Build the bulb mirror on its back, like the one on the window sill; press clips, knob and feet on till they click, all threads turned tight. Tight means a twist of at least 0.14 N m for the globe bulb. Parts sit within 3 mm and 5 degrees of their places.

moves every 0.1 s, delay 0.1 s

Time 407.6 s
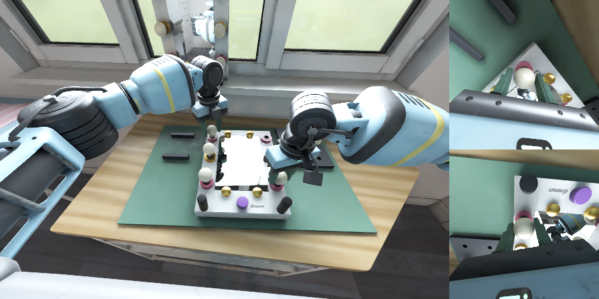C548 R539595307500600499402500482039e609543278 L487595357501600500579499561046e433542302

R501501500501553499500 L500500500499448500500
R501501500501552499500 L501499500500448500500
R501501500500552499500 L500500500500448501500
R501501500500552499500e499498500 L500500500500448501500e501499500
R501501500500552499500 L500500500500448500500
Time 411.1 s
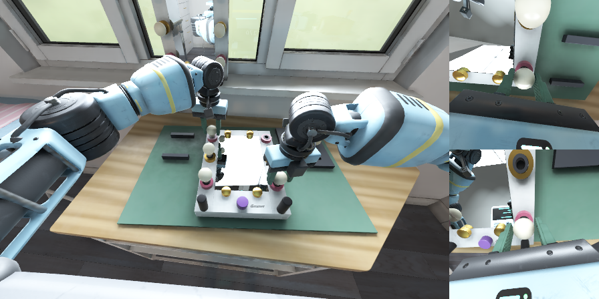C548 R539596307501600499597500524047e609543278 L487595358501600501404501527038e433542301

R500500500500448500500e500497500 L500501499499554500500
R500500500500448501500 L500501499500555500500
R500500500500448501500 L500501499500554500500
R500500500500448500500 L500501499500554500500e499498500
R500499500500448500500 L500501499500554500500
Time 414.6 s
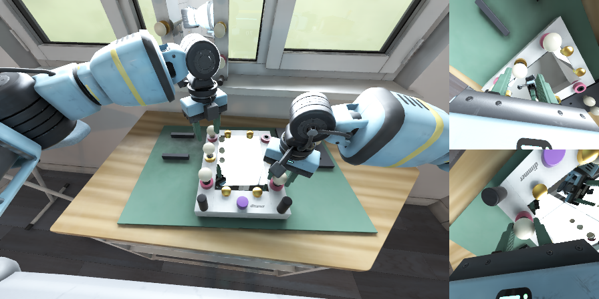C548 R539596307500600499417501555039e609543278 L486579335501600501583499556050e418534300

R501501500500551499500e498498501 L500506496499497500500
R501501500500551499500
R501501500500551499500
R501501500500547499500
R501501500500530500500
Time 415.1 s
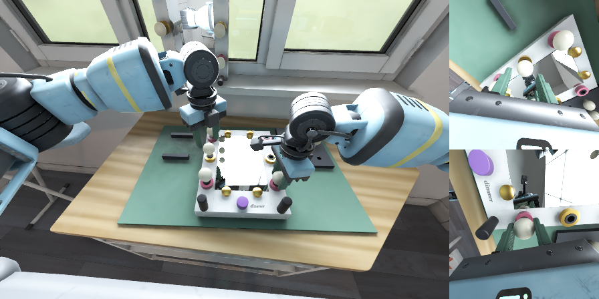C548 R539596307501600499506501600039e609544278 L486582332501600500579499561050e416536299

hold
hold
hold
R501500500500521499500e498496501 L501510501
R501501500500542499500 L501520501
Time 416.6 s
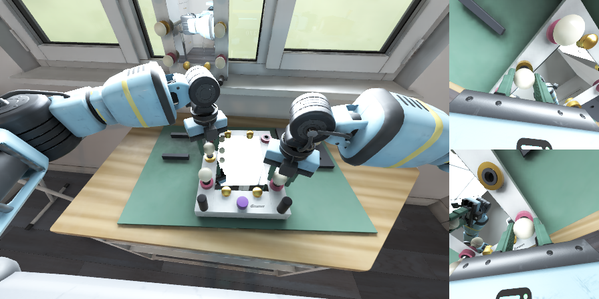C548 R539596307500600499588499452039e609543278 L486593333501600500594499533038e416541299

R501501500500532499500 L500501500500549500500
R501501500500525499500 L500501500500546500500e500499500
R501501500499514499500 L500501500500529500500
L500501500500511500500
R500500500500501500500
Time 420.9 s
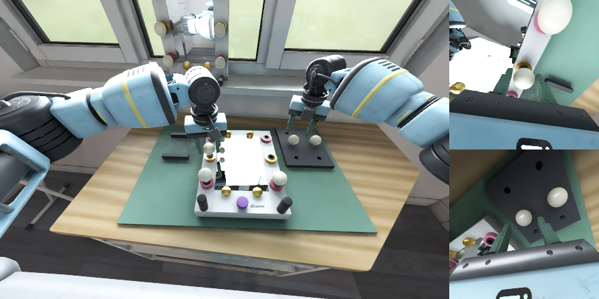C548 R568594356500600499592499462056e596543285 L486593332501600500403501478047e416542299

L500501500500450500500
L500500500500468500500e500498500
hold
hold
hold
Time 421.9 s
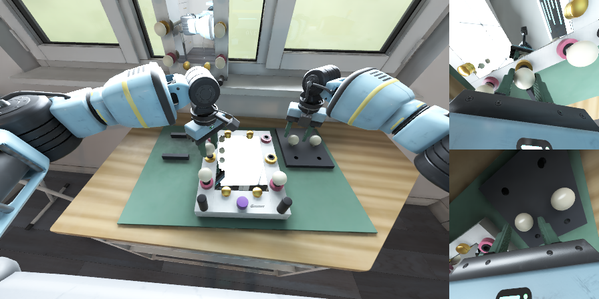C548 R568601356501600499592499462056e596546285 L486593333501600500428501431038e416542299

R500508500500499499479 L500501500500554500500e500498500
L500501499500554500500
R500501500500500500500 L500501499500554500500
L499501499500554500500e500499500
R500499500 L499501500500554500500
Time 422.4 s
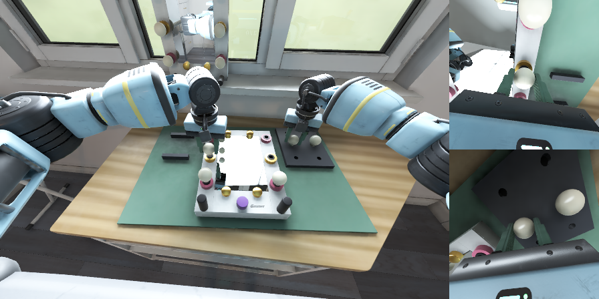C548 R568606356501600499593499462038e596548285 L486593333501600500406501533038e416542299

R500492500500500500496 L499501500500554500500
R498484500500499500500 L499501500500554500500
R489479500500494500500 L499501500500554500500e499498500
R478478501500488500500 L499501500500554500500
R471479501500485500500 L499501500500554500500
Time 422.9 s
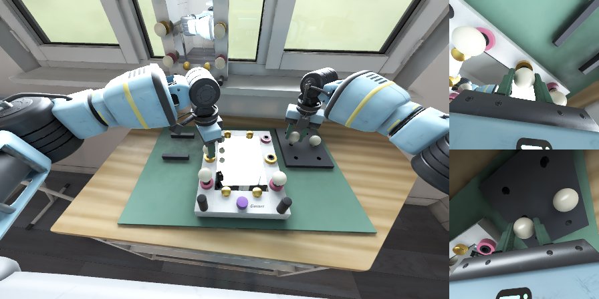C548 R565599356501600500595499468038e594545286 L486594333501600500479500598038e416542299

R468480501500483500500 L499501500500554500500
R467482500499482500500 L499501500500554500500e500498500
R467483501499482500500 L499501500500554500500
R467488501500483500500 L499501500500554500500
R470494501500485500500 L499501500500554500500
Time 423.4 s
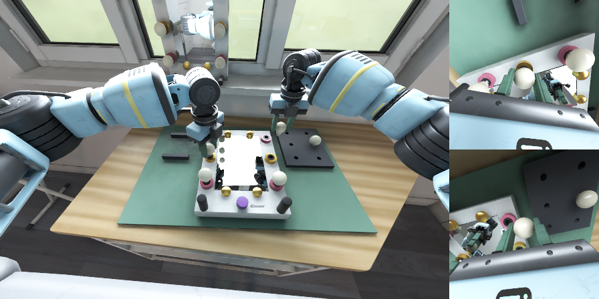C548 R549590357501600499600499497038e585540290 L486594332501600500564499576038e416542299

R481502500500490500500 L499501501500554500500e500498500
R492509500500495500500 L499501501500554500500
L499501501501554500500
R500503501 L499501501501554500500
L500501501500554500500e500498500
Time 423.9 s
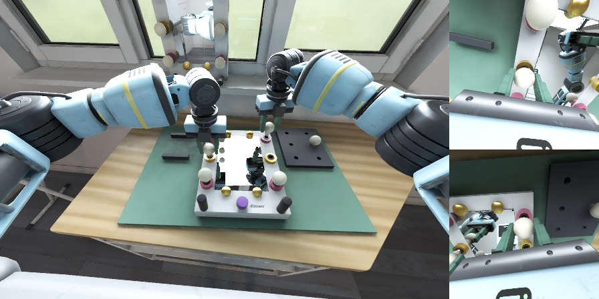C548 R540591357501600499599499513038e579541291 L486594332501600500597499476038e416543299

L500501501500550500500
R500500500 L500501501500531500500
L500501500500511500500
hold
hold
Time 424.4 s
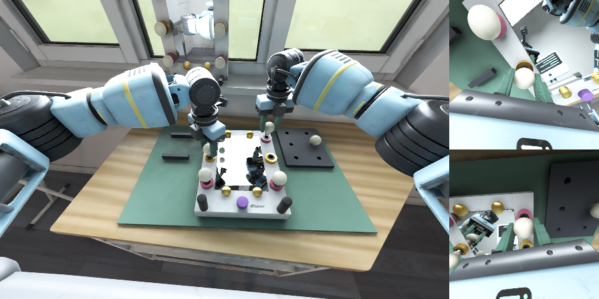C548 R540590357501600499599499513038e579541291 L486594332500600500568500426038e416542299

R500502499 L500501501500499500510
R501503499500499501500 L500501501500494500509
R501505499 L500500500500476500500
R500506499 L500499500500457500500e500498500
R500506500 L500500500500448500500
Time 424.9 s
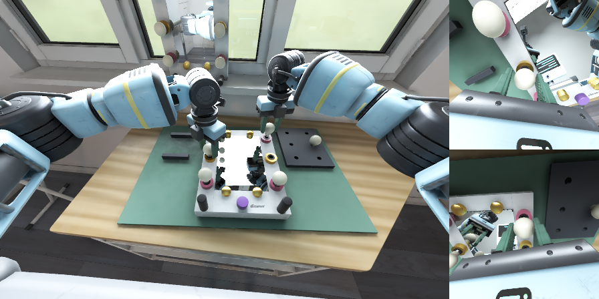C548 R541592356500600499599500514038e580541291 L486594333500600500578500438047e416542299

R500505500500504500500 L500500500500446500500
R500504500500521500500 L500500500500446500500e500500500
R500503500500539500500 L500499500500446500500
R500503500500548500500 L500500500500446500500
R500503500500550500500 L500501500500446500500e500499500
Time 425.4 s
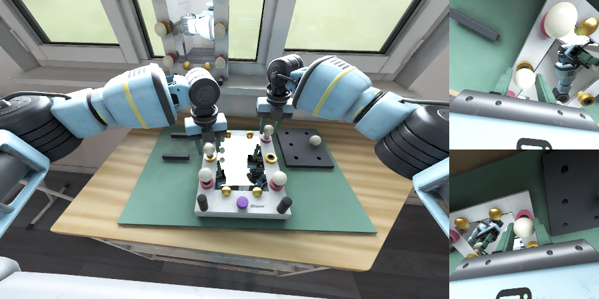C548 R541594357500600499597500475038e580543291 L486594333501600500591499542047e416543300

R500503500500550500500 L500500500500446500500
R500503500500550500500 L500500500500446500500
R500503500500550500500e501498500 L500501500500446500500e500500500
R500503500500550500500 L500500501499446500500
R500503500500550499500 L501500501499447500500
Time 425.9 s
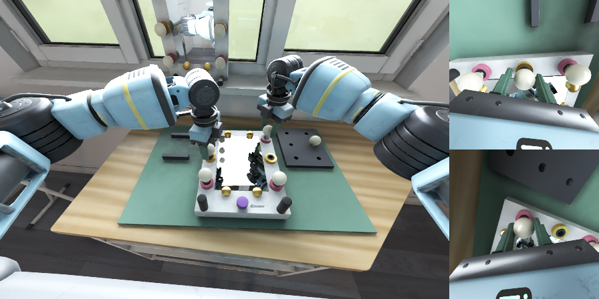C548 R541594357500600499547499412038e580543291 L486594333501600501522499597047e416543299

R500503500500550499500 L501500500500447500500e500499500
R500503500500550500500 L500500500500446500500
R500503500500547500500 L500500500500449500500
R500503500500530500500 L500500501500468500500
hold
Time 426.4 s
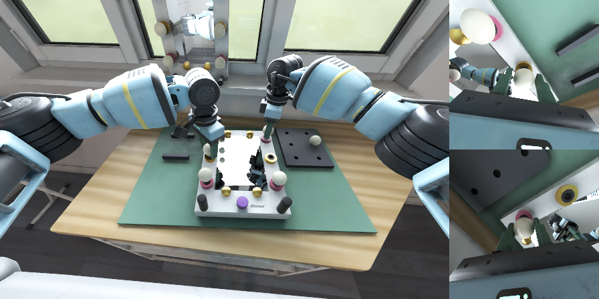C548 R541594356500600499454499411038e580542291 L486594333501600501426500568047e416543299

L500501500
hold
hold
hold
R500500500
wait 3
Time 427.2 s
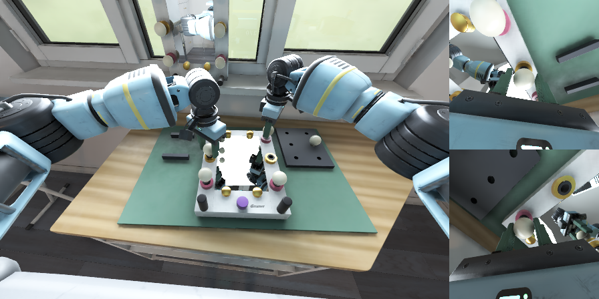C548 R540594356500600499450499413038e580542291 L486594333501600500424500565047e416543299

R500501500500499500510 L500500500500477500500
R500502500500495500509 L500500500499455500500
R501503500500478500500 L500500500499447500500e500500500
R501501500500460500500 L500500500500446500500
R500500500500451500500 L500499500500446500500
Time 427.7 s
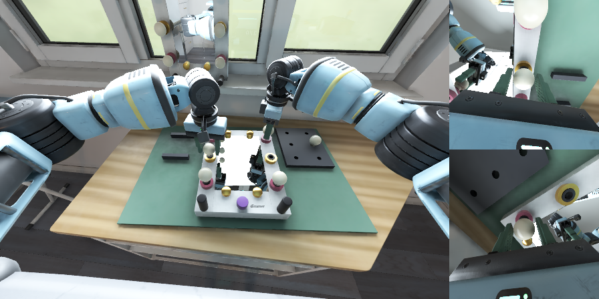C548 R541594356500600499472499404047e580543291 L486594333501600500400501508047e416544299

R499499500500449500500 L500500500500446500500e500500500
R500500500500449500500 L500500500500446500500
R500500500500449500500 L500500500500450500488
R500500500500449500500 L500500500500469500500
R500500501500449500500 L500500500500494500500
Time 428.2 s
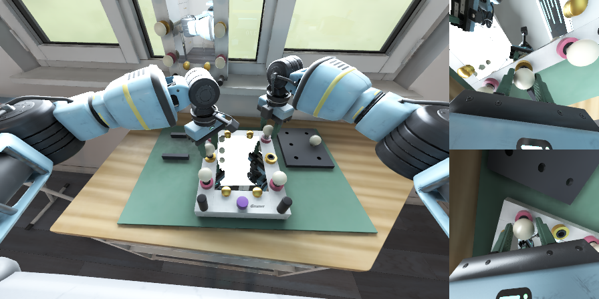C548 R541594356500600499562499421047e580542291 L486594333501600500436501423039e416544299

R500500500500449500500 L500500500500522500500e500497500
R500500500500449500500 L500500500500544500500
R500500500500450500500 L500500500500553500500
R500500500500450500500 L500500500500554500500e500498500
R500500500500449500500 L500500500500554500500
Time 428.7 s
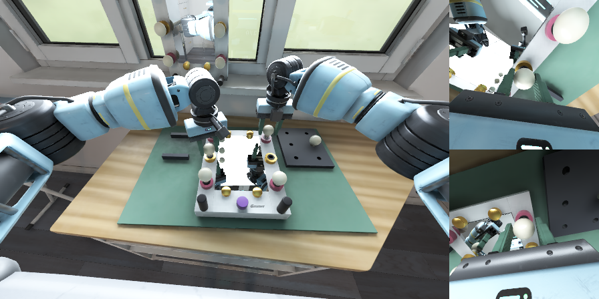C548 R541594356501600500600499505047e580542291 L486594333501600500403501474038e416544299

R500500500499449500500 L500500500500554500500
R500500500499449500500 L500500500500554500500e500499500
R500500500500449500500 L500500500500554500500
R500500500500449500500 L499500500500554500500
R500500500500449500500 L499500500500554500500e500498500
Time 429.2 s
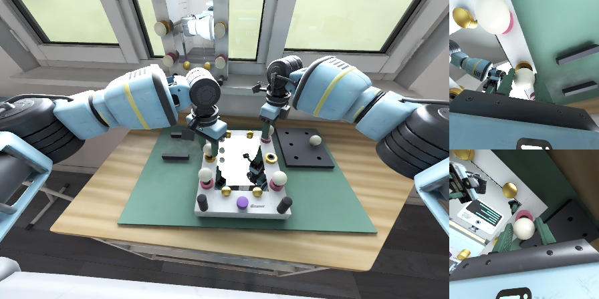C548 R541594356501600500553500585047e580542291 L486594333500600500427500568038e416544299

R500500500500450500500 L499500500500554500500
R500500500499450500500 L500500500500554500500
R500501500499449500500 L499500500500554500500e499499500
R499500500500449500500 L499500500500554499500
R500500500500449500500 L499501500500554500500
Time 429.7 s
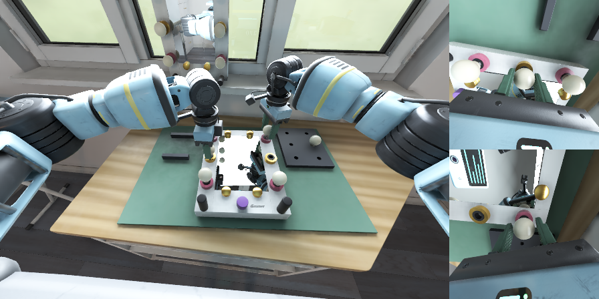C548 R541594356501600499462501592047e580542291 L486594332501600500519500598038e416543299

R500499500500453500488 L499501500500554500500e500498500
R500500500499471500500 L499501500500554500500
R500500500499494500500 L499501500501554500500
R500500500500521500500 L499501500501554500500e500499500
R500501500500541500500 L499501500500554500500
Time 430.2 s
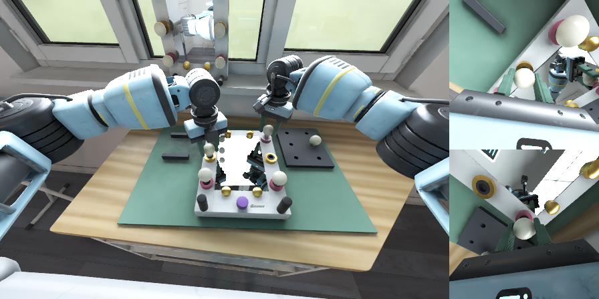C548 R540594356500600499423501564039e580542291 L486594332501600500594499535038e416543299

R500501500500550500500 L500501500500554500500
R500501500500551500500 L500501500500554500500e500499500
R500501500500551500500 L500501500500554500500
R500501500500547500500 L500501500500550500500
R500500500500530500500 L500500500500531500500
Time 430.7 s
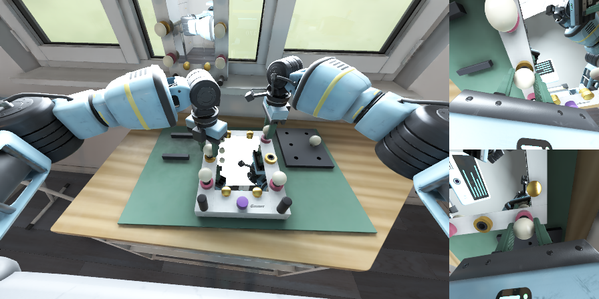C548 R541595356500600499504501600039e580542291 L486595333500600500580500440038e416543300

L500500500500511500500
hold
hold
R500500500500521499500 L500500500500499500510
R500501500500543499500 L500500500500495500508
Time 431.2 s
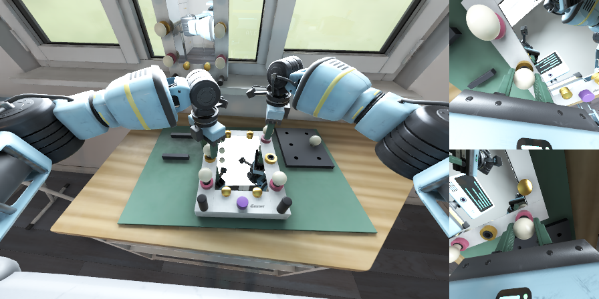C548 R541595356500600499525501597039e580543291 L486595333500600500568500426040e416543299

R500501500501550500500 L500500500500476500500e499498500
R500501500501550500500 L500500500500457500500
R500501500500551500500 L500500500500448500500
R500501500500551499500 L500500501500446500500e498499499
R500501500500551499500 L500500500500446500500
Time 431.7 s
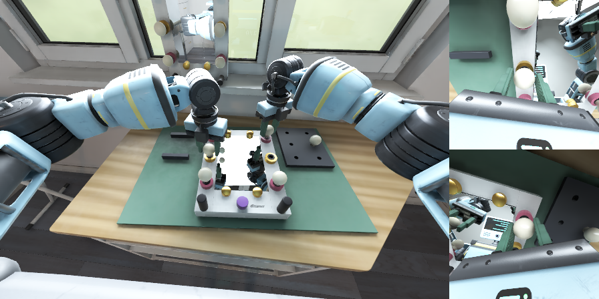C548 R540594356500600499593500536039e580543291 L486594332501600500598499482046e416543299

R501501500500551500500e500497501 L500500500500446500500
R501501500500551499500 L500500500500446500500
R501501500500551499500 L500500501500446500500e500499500
R501501500500551499500 L500500500500446500500
R501501500500551499500 L500500500500446500500
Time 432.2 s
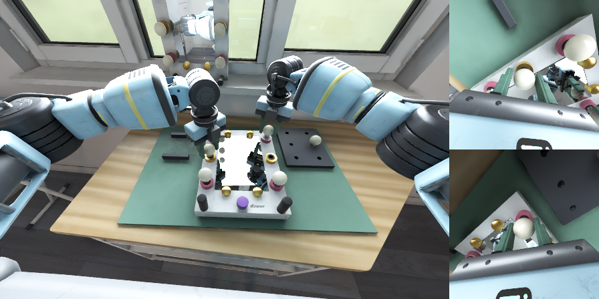C548 R541594356500600499583500445039e580542291 L486594333501600500567499574046e416543299

R501501500500551499500 L500500500500446500500e500500500
R501501500500551500500 L500501500499446500500
R501501500500551500500 L501500500499446500500
R501501500500551499500 L501500500500446500500e500500500
R501501500500551499500 L500500500500446500500
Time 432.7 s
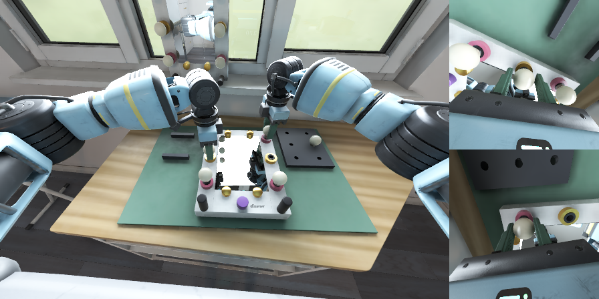C548 R541595356500600500494500400039e580543291 L486594333501600500463500593046e416544299

R501501500500547500510 L500500500500446500500
R501501500500529500509 L500500500500446500500e500499500
R500500500500506500500 L500500500500447500500
R499499500500479500500 L500500500499447500500
R499500500500459500500 L500501500499446500500e501501500
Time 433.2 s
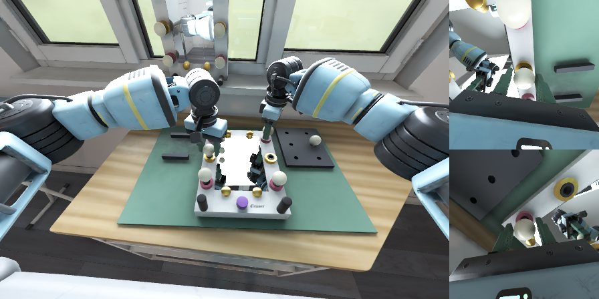C548 R541595356500600499456500410048e580543291 L486594333501600500404501528046e416544299

R500500500500450500500 L500500500500446500500
R500500500500449500500 L500499500500446500500
R500500500500449500500 L500500500500446500500e500500500
R500500500500449500500 L500500500500450500489
R500500500500449500500 L500500500500469500500
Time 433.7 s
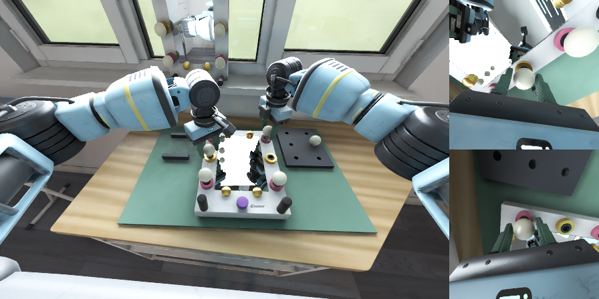C548 R541595356501600500546499411048e580543291 L486595333501600500425501433046e416545299

R500500500499449500500 L500500500500494500500
R500499500499450500500 L500500500500522500500
R500500500500450500500 L500500500500544500500e500498500
R500500500500449500500 L500500500500553500500
R500500500500449500500 L500500500500554500500
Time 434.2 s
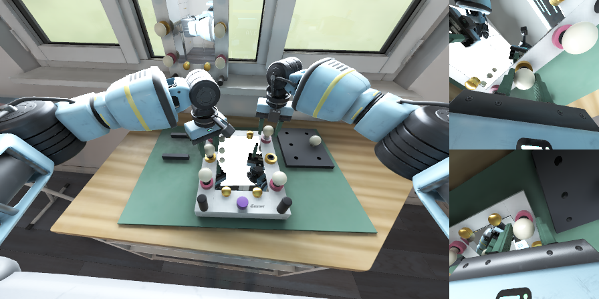C548 R541595356501600499600499495048e580543291 L486595333501600500407501464038e416545299

R500500500500449500500 L500500500500554500500e500499500
R500500500500449500500 L500500500500554500500
R500500500500449500500 L500500500500554500500e500498500
R500500500499449500500 L500500500500554500500
R500500500499449500500 L500500500500554500500
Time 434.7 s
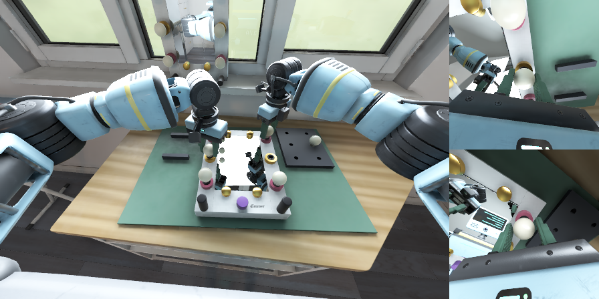C548 R541595356501600500568500573048e580543291 L486595333500600500415500552038e416544299

R500500500500449501500 L500500500500554499500e499498500
R500500500500449501500 L500500500500554499500
R500500500500450500500 L499500500500554500500
R500500500500450500500 L499500500500554500500e500498500
R500500500500449500500 L500500500500554500500
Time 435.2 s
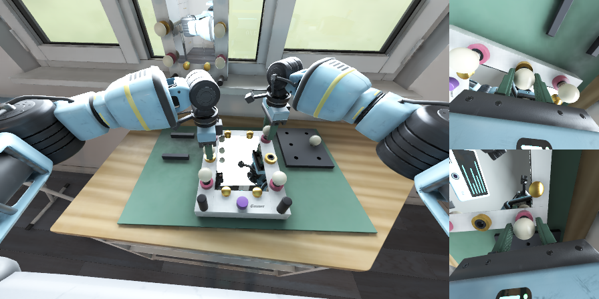C548 R541595356500600500471500596048e580542291 L486595333501600500509500600038e416544299

R500500500500449500500 L500500500500554500500
R500500500499453500488 L500500500500554500500
R500500500499471500500 L499500500500554500500e499498500
R500500500500494500500 L499500500500554500500
R500500500500521500500 L499501500501554500500
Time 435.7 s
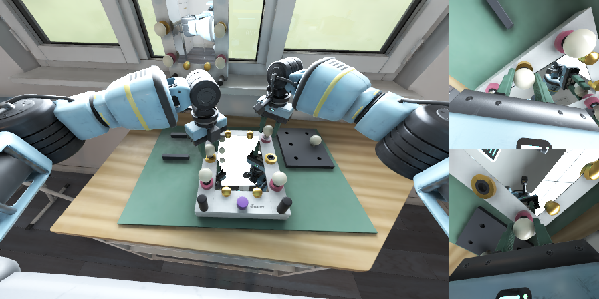C548 R541595356500600499420500560039e580542291 L486595332501600500584500554038e416544299

R500500500500541499500 L500501500500554500500e500498500
R500500500500550499500 L500500500500554500500
R500500500500551500500 L500500500500554499500
R500500500500551500500 L500501500500554500500e500499500
R500500500500548500500 L500500500500550500500
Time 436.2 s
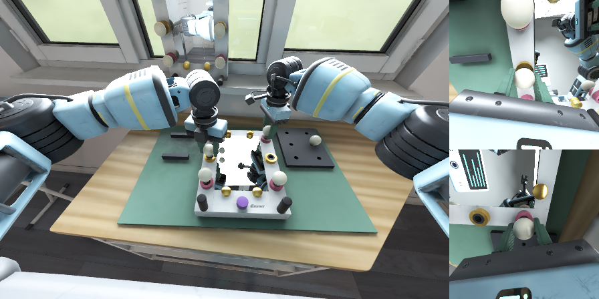C548 R541595356500600499495501600039e580543291 L486595333500600500585500448038e416543299

R500500500500530500500 L500500500500531500500
L500500500500511500500
hold
hold
R500500500501521500500 L500500500500499500509
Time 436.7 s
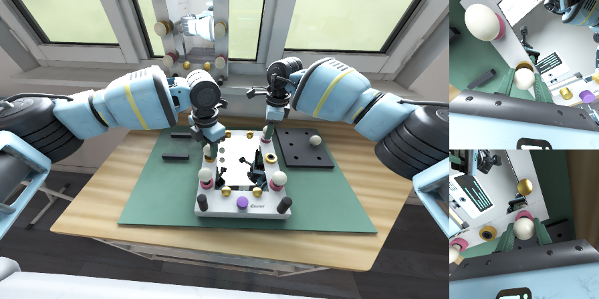C548 R541595356500600499521501598039e580543291 L486595333500600500568500426038e416543299

R500500500501543500500 L500500500500495500500
R500500500500551500500 L500500500500477500500
R500500500500551499500 L500500500500458500500e500499500
R500500500500550499500 L500500500500450500500
R500500501501550500500 L500500500500448500500
